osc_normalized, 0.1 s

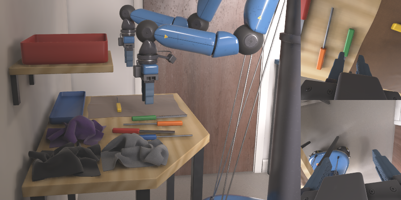R 507 -386 106, 0 0 -100, 0 -100 0, 94. L 485 144 70, 0 0 -100, 11 -99 0, 30. Base. Camera 638 1354 402, -13 -96 -27, -99 13 0

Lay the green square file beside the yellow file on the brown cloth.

[0.000, 0.000, 0.000, 0.000, 0.000, 0.000, -1.00, -0.009, 0.017, -0.093, -0.007, -0.002, -0.041, 0.36, 0.000, 0.000, 0.000]
